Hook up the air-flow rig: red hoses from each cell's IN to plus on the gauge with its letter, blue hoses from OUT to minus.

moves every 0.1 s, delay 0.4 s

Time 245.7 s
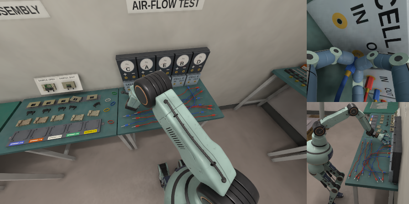C554 R463659405495540591576442530006t500485633i503502627m487507633e500562314 E490554

R499500501t500507495i498498499m510493492
R499500503t500499500i499500500m500500501
R499500504t500497500i502501500m498501500
Rt500495500i504502501m496502500
Rt500494500i510506502m494503499
Rt500497500i511506504
Rt500500499i509505504
Rt500501500i506503503m501500500
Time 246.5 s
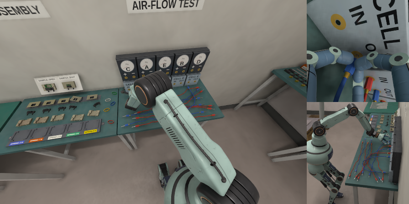C554 R463659406496540591576442529008t500483633i503502627m486508633e500562314 E490554

R500500500501500500500t500501500i505503503m502499500
R501501499503499500500i506503503
R502502495504498500500i506503503
R503502492503497500500i503502502
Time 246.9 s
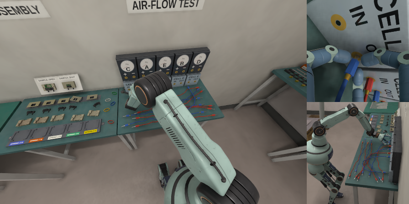C554 R463659406496540591576442529022t500480632i513507630m481511633e500562314 E490554

R503501488503497500500i500500501
R503501485502496500500i498499499
R502502487
hold
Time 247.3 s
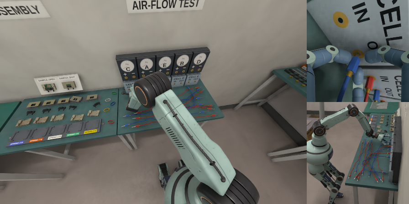C554 R463659405494536593575440528024t500480633i518510633m483510632e500563314 E490554

R500500499
Rt500501500m501499500
Rt500505500i496498500m504497500
hold
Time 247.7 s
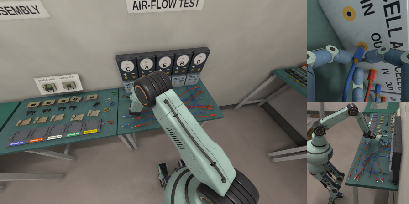C554 R464660400490534593574440530023t500480633i517510633m483510632e500561314 E490554

Rt500505500i496498500m504498500
Rt500504500i496497500m504498500
Rt500504500i496497500m504498500
Rt500504500i496497500m504498500
Rt500504500i496498500m504498500
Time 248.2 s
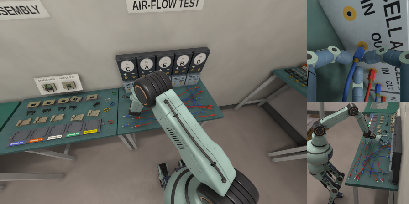C554 R464660400490535593574440530017t500484633i515509632m486508633e500561314 E490554

Rt500505500i496498500m505497500
Rt500500499i496498500m501499499
R500500501i496498500
Rt500499499i496498500
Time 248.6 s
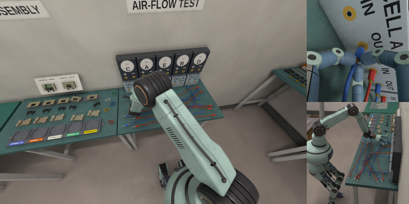C554 R464660400490535593574440530008t500488633i510506633m489506633e500561314 E490554

Ri496497500
Rt500504497i495497496m506497496
hold
Rt500505497
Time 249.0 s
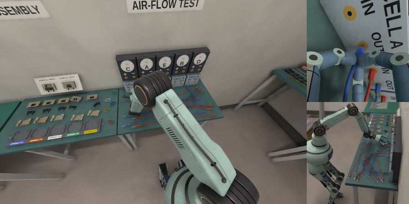C554 R465660400490535593574440530004t500489633i506503633m490506633e500561314 E490554

hold
Ri495497496m506497496
Rt500505497i494497496m507496496
R500500502t500506497i493496495m508496495
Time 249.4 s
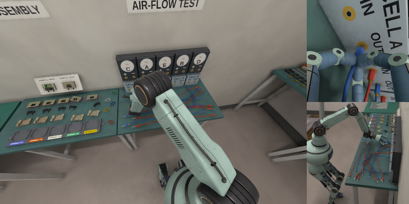C554 R464660400490534593574440530003t500489633i505503633m490506633e500561314 E490554

R499500505t500506496m508495494
R499500508t500507496i492495494m509495494
R498500512m510494493
R498500515t500508495i491495494m511494493
R498500517501500500500i491495494m512494492
R497500520t500509495
R496501523t500510495i490494494m514493492
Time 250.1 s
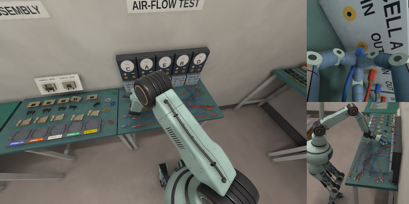C554 R464660401490535593574440530003t500489632i504503631m489506632e500562314 E490554

R497502522i490494494m514493491
hold
Rt500511494i489493493m516492490
hold
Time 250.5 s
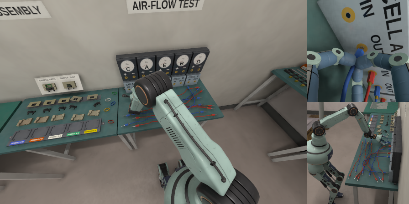C554 R464659403490535593573439531003t500488631i503502629m489506632e500562316 E490554

Rt500512494i488492492m517491489
R499501513t500513493i487492491
R500501509m518490488
R501501506m517491489
R501502503t500510495i490494494m514493491
R502502500t500509495i492495495m512494492
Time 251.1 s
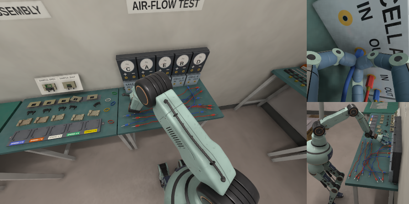C554 R463660405490535593573439531003t500488631i504503629m488506631e500563316 E490554

R502502497t500507496i493496496m511495494
R502502496i494496496m509495494
R502502496t500506496i495497496
R502502496t500504497i497498497m506497495
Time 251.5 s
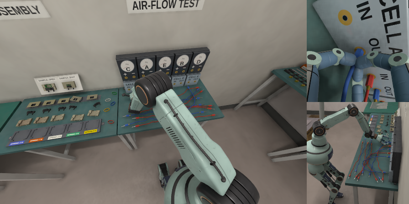C554 R464659403490534593574440530003t500489632i503502630m489506633e500562315 E490554

Rt500498498i504503499m499500497
Rt500491500i512507501m493504499
Rt500490501i514508502m490505500
Rt500491500
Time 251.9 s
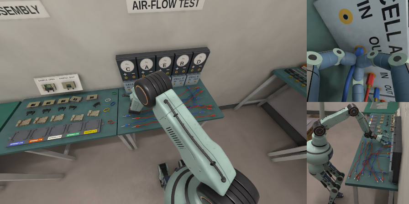C554 R464659402490534594574440530002t500489633i504502632m490506633e500562314 E490554

Rt500496500
Rt500499499
hold
hold
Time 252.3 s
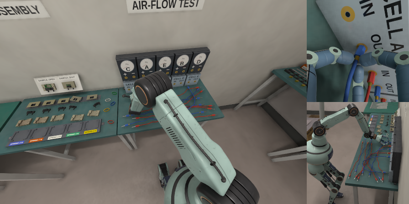C554 R464660401490534593574439530016t500482633i512507632m486509632e500562314 E490554

hold
R500499499
R500497497t500499500i501501500
R501491496t500489501i511506502m489506502
R501484494t500485508i520512514m480511514
R502478492499497500500t500479514
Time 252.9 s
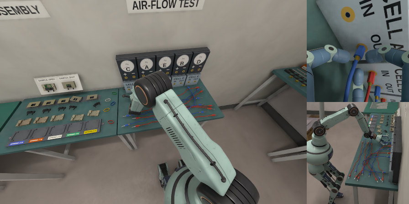C554 R464660401490534593574439530027t500478632i518511633m481511633e500562314 E490554

R502474490496494500500i512507510
R504475488493492499500
R504480485490490498500
R504488484489489497500
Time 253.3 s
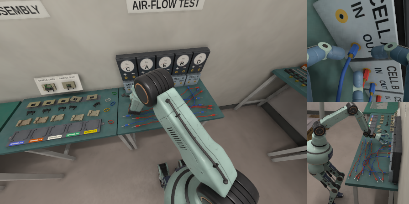C554 R464655399489534593574440531054t500467637i531518641m469518641e501558312 E490554

R505492483489488496500
R506496483489488496500
R505496483488488495500
R505496484489488494500
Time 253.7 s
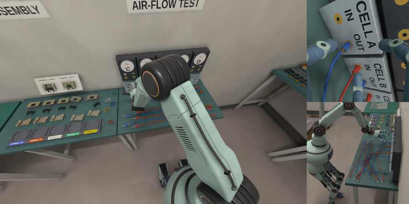C554 R466646393478545587567442547073t500456647i539522647m461522647e508544308 E490554

R504496484490488494500
R504497484490489493500
R504497484490488492500
R504497485491488491500
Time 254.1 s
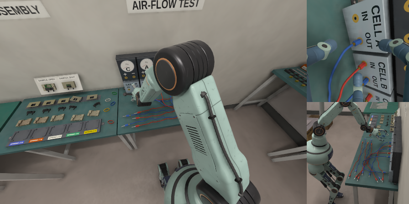C554 R468644385468560573553447566073t500455647i539522647m461522647e516534304 E490554

R504497486492489490500
R503497485492489490500
R503498485493489489500
R503499485493490489500
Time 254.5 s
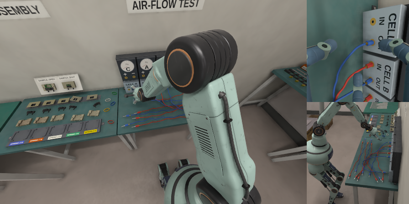C554 R470643377463573558534453581073t500455647i538522647m461522647e522528300 E490554

R503500484494490488500
R503501485495490488500
R503503485495490487500
R502507486494491487500
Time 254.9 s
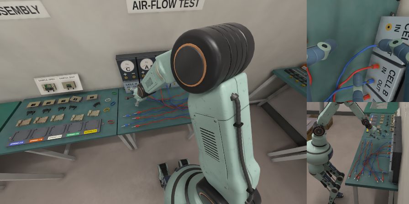C554 R472642371468584544513458590073t500455647i538522647m461522647e524524297 E490554

R502511489494492487500
R501514493495493488500
R500516497497493489500
R500518500497495491500
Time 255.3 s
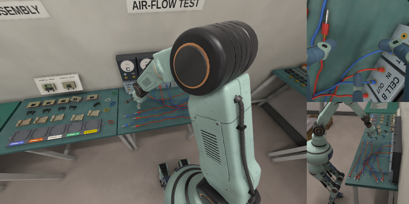C554 R474643364479592533492465593073t500455647i538522647m461522647e524523295 E490554

R500518501
R499513501499500498500
R500506500
R500501500
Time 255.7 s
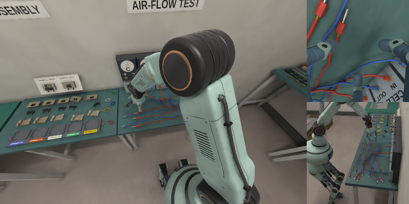C554 R475649361492596525477473594073t500455647i538522647m461522647e519527298 E490554

hold
hold
R499504500500499500500
R498510499500496501500
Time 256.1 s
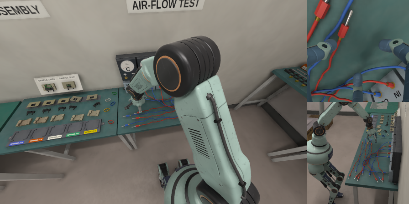C554 R475654361495597524476476594073t500455647i538522647m461522647e516531300 E490554

R497514499500495501500
R499514500500496500500
R500513500
R500511500499499500500
R499507503
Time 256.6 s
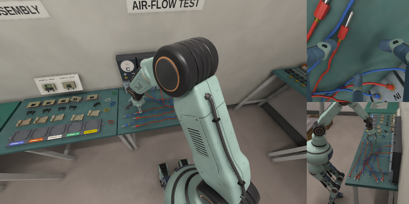C554 R474656361494597524474476593073t500455647i538522647m461522647e516532301 E490554

R498504508
R497503511
R496504512
R496504511
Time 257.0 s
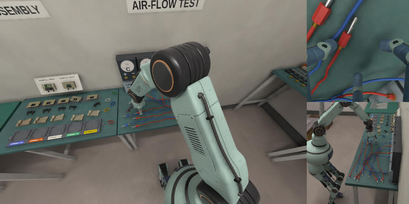C554 R474662361493597523470476592073t500455647i538522647m461522647e514535304 E490554

R496503511
R496501511t500501500
R496501512
R497496509
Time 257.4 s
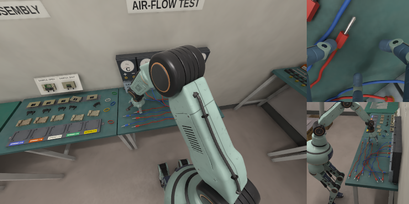C554 R472663365493597522470477593074t500455647i538522647m461522647e513538306 E490554

R499487503501498501500i499499499m501499499
R501482499499495501500t500499500i490494486m510494487
R502485497495492502500t500499500i490494486m510494487
R502489497492489503500i490495488m510495488
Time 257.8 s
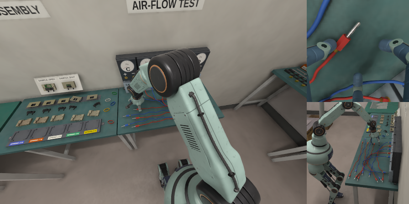C554 R471664370493597522470477593074t500455647i538522647m461522647e512541308 E490554

R503493496491488504500i491495495m509495495
R503496494491487506500i491495499m510495498
R504498493491487508500t500505499i498499498m501499498
R504501493492488510500t500509497i498499498m501499498
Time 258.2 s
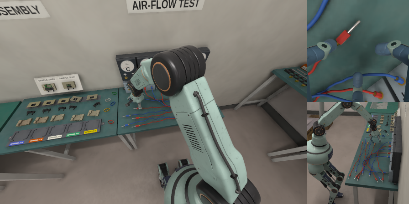C554 R471658370490598518464479591060t500455647i530517637m470517638e515538307 E490554

R504503493492488512500t500500499i497498500m503498500
R504503493493488513500t500490501i497498501m503498501
R504503494495489514500t500499497m503498501
R504504493496490515500t500510493
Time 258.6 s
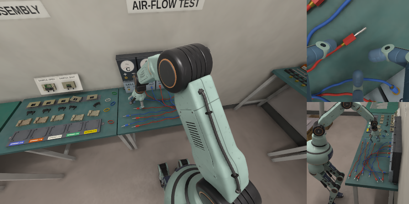C554 R472656367479598503449487585046t500456646i521513632m479512633e519538309 E490554

R505505492497492516500t500516489
R505504493498494515500t500511491i497498498m504498498
R504504492499495513500t500508493i499500500m501500500
R503503494500496509500t500502498
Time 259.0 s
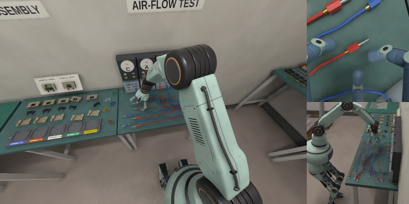C554 R472656363461591488438484576045t500453646i519511632m480511632e524540313 E490554

Rt500501498i498499499m502499499
Rt500507500i501500501m499500501
hold
Rt500503499i499499500m501499500
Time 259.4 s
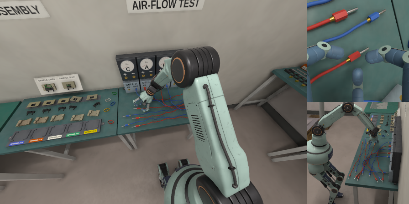C554 R474658360444580481435472571031t500470634i518510631m483510632e529543317 E490554

R498503502500503501500t500505499i499499500m501500500
R494507505500508501500t500502499i497499499m503499499
R492510507501512501500t500504499i496498498m504498498
R491512507501515501500t500500501i499500500m501499500
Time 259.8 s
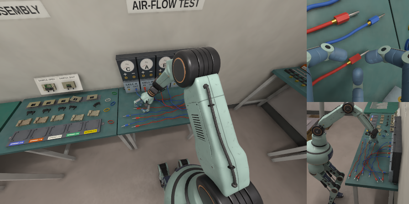C554 R474658359441578480435469569027t500476633i518510632m482510632e529544318 E490554

R494514505501513500500t500502500i497498499m503498499
R497515502500508499500t500501501i502501502m498501502
R498514501499504499500m498501501
R499512500
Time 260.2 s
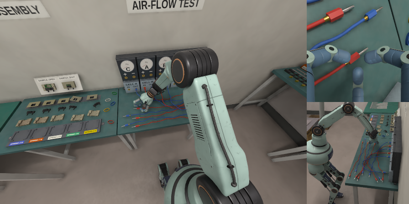C554 R472661361438578486443468576022t500479632i516509632m484509632e529545318 E490554

R500508500500501500500
Rt500501500i499499500m501500500
R500504501500500500500t500505501i496497500m504497501
Rm504497500
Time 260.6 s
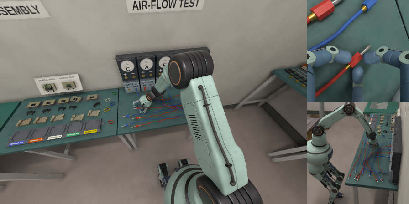C554 R470667363438578494453469583021t500481633i515509632m485509632e527547320 E490554

Ri495497500
Ri495497500
Rt500499500i495497500m500499500
Ri495497500
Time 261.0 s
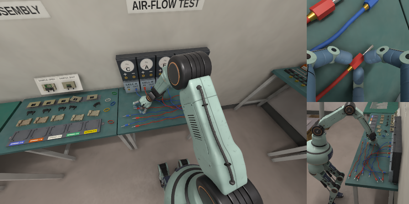C554 R470668363438578495454469583020t500482632i515509633m485510633e526548320 E490554

Rt500502498i497499498m502497498
Rt500505497i495498496m505496496
R500504500m505497497
Rt500504498
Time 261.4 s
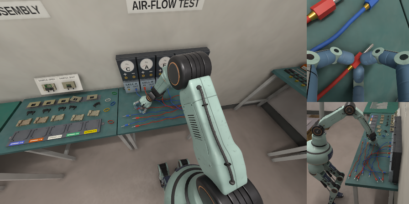C554 R470668363438578494454469583012t500485633i511506633m487509633e526548320 E490554

Ri498499499
Ri499499500m504496497
R500501500i499500501
R500498500
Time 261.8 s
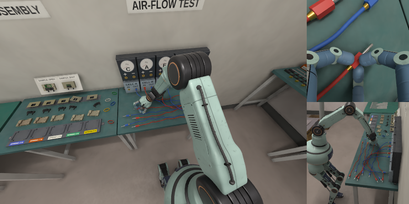C554 R470668363438578495454469583011t500485632i509505631m488508632e526548321 E490554

R499493501
R500489500i500500501
R500490500t500502499i501500501m503496497
R500495500
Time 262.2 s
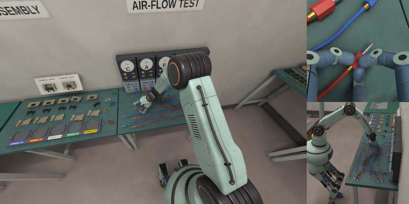C554 R470668363438578495454469583010t500486632i508505630m488509632e526548320 E490554

hold
Rm503496497
hold
R500495500t500505497i498499499m506494495
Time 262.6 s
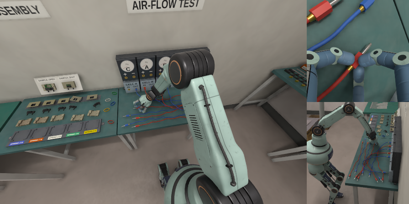C554 R470665363438578495454469583010t500486632i508505631m488509633e527546319 E490554

R500486500501501500500i497498498
R499481501502505499500m507493494
R496483502501509497500t500506496i498499499
R493487503500513496500
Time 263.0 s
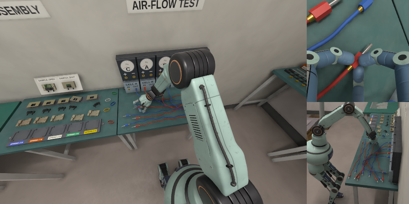C554 R470664363438578495454469583010t500485633i509505632m488508633e527545319 E490554

R490490506500516496500i499500501
R489493507500517496500
R488495508501517497500
R488498508501517497500
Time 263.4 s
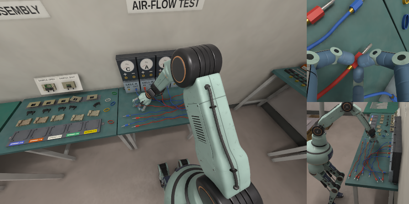C554 R469658364439579500460468586009t500485633i507504630m488508633e527540315 E490554

R489500507500517497500
R489500507500517498500
R490500507500517499500
R491500507501517499500i500500501m507492493
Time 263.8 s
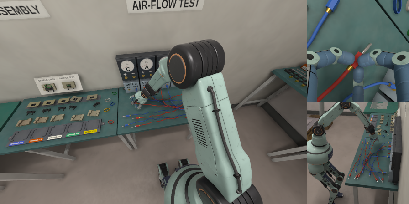C554 R465655367445582515480470593009t500486633i508504631m488508633e524536310 E490554

R490500507501517499500
R491500507501517500500
R491500508502517501500
R491501508502517501500
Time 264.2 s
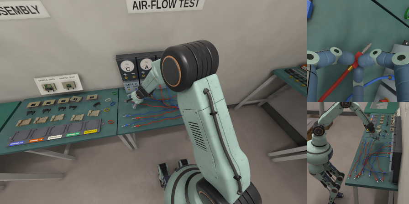C554 R460655371453584527503471596009t500486633i508504631m488508633e520535307 E490554

R492501508502517501500
R492501509503517501500
R493501510503517502500
R493502510503517502500
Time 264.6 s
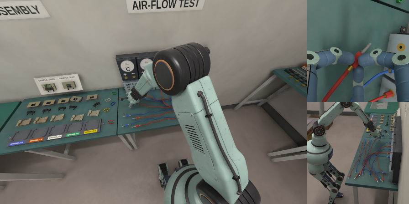C554 R457655374461584539527470591010t500486633i508505632m488508633e515536306 E490554

R494502511504517503500
R494503511504516503500t500507495i500499500m508491492
R495503513504516503500t500506496m508492492
R496504513504515503500
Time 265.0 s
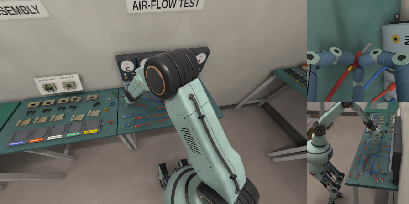C554 R454656378471581550550468581010t500486632i508504632m488508633e510539305 E490554

R497503513504512503500
R497503514504509503500
R497504515503505502500
R497504512502502501500
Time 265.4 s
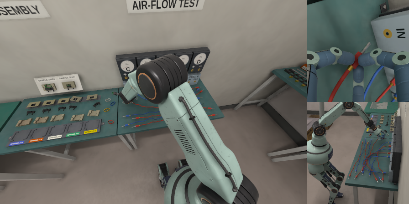C554 R451657384481578560569467564010t500486632i509504632m488508633e505544305 E490554

hold
hold
hold
R500500501500501500500
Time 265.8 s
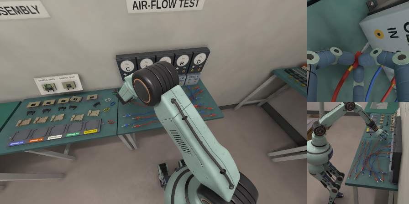C554 R450658390487574566579467552010t500486632i509504632m488509633e501549307 E490554

R499500505501504500500
R498500508501507500500
R497500509501508501500
R498501508501508501500
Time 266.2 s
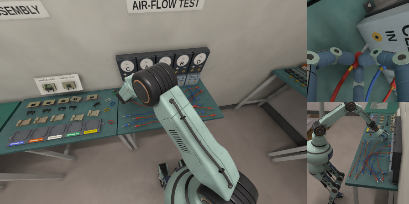C554 R450659391487573567579467552010t500486632i509504632m488509632e501550308 E490554

R498500507501505500500
R499500505
R499500505
R499500505501500500500
